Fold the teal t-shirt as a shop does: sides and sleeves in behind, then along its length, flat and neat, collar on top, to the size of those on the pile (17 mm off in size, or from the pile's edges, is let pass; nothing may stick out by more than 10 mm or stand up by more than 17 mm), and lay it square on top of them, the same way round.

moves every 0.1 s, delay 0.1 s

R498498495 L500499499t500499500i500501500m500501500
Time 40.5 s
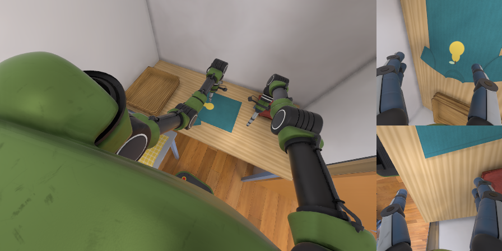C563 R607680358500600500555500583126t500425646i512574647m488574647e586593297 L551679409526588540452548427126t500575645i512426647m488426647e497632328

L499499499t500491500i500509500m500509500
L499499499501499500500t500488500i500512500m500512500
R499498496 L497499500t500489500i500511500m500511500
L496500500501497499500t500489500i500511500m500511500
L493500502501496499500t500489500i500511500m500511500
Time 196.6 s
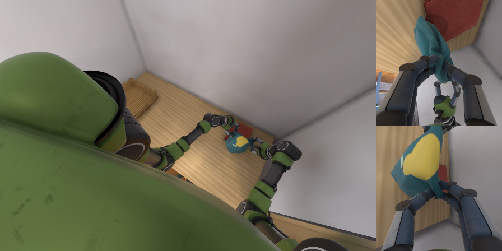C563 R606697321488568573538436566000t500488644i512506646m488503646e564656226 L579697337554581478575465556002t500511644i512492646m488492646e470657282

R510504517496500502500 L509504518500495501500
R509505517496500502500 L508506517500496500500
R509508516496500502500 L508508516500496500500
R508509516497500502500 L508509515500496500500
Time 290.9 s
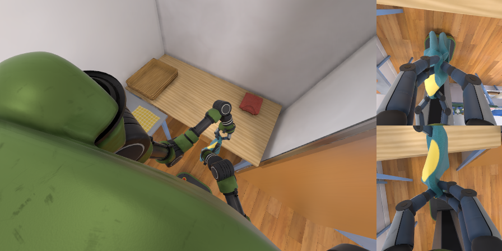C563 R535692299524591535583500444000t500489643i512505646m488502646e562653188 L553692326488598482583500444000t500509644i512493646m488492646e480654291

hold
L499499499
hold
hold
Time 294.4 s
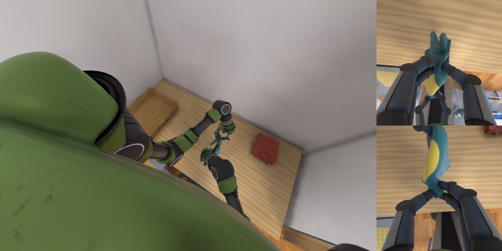C563 R535692299524591535583500444000t500489643i512505646m488502646e562653189 L553692326488598483583500444000t500509644i512493646m488492646e480654291

hold
hold
hold
hold
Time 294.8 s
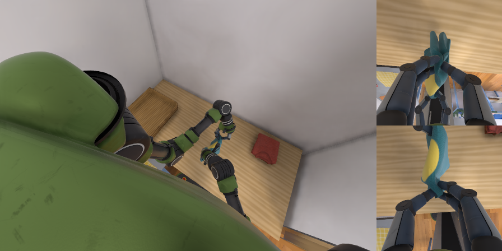C563 R535692299524591535583500444000t500489643i512505646m488502646e562653188 L553692326488598482583500444000t500509644i512493646m488492646e480654290

hold
hold
hold
hold
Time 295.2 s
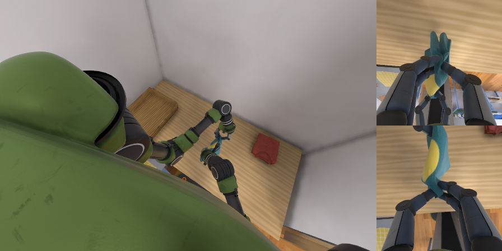C563 R535692299524591535583500444000t500489643i512505646m488502646e562653189 L553692326488598482583500444000t500509644i512493646m488492646e480654291

hold
hold
hold
hold
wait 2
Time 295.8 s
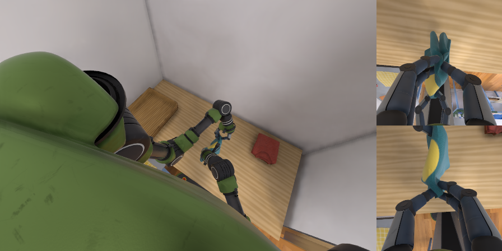C563 R535692299524591535583500444000t500489643i512505646m488502646e562653188 L553692326488598482583500444000t500509644i512493646m488492646e480654291

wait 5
R499500499 L499500499
R499501498 L499501498
R498503497 L498503497
R497505496 L497505496
R496509495 L497509495
R496512494 L496512494
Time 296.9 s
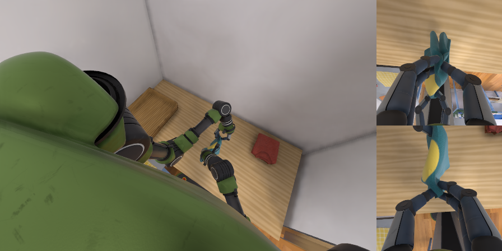C563 R535693299524591535583500444000t500489643i512505646m488502646e563653188 L553693325488598482583500444000t500509644i512493646m488492646e480654290

R495514493 L496514493
R495515492 L495515492
R495515493 L495515493
R497514495 L496514495
